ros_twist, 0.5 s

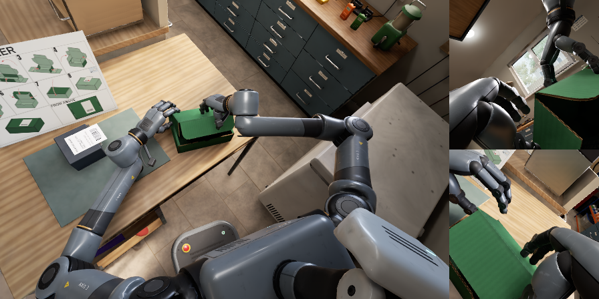R 551 -78 963, -5 -1 -100, 96 28 -5, 69, tips 17 6 124, 28 91 124, 6 91 125, -16 87 121. L 602 59 946, 42 -68 -60, -39 46 -80, 44, tips 17 -17 124, 26 -78 125, 6 -77 125, -15 -71 121. Base. Camera 172 162 1645, 32 -32 -89, -35 -91 20

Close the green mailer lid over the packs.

right_twist: {linear: {x: -0.010, y: 0.004, z: -0.045}, angular: {x: 0.19, y: -0.64, z: -0.01}}
right_gripper: {position: 0.045}
right_thumb: {thumb_x: 0.001, thumb_y: 0.007, thumb_z: 0.000}
right_index: {index_x: -0.001, index_y: -0.008, index_z: 0.001}
right_middle: {middle_x: 0.000, middle_y: -0.008, middle_z: 0.000}
right_ring: {ring_x: 0.001, ring_y: -0.008, ring_z: 0.000}
left_twist: {linear: {x: 0.011, y: 0.094, z: 0.070}, angular: {x: 0.06, y: 0.03, z: 0.65}}
left_gripper: {position: 0.022}
left_thumb: {thumb_x: 0.001, thumb_y: -0.035, thumb_z: -0.006}
left_index: {index_x: -0.003, index_y: 0.027, index_z: -0.004}
left_middle: {middle_x: 0.000, middle_y: 0.018, middle_z: -0.002}
left_ring: {ring_x: 0.000, ring_y: 0.006, ring_z: 0.000}
cmd_vel: {linear: {x: 0.000, y: 0.000}, angular: {z: -0.002}}
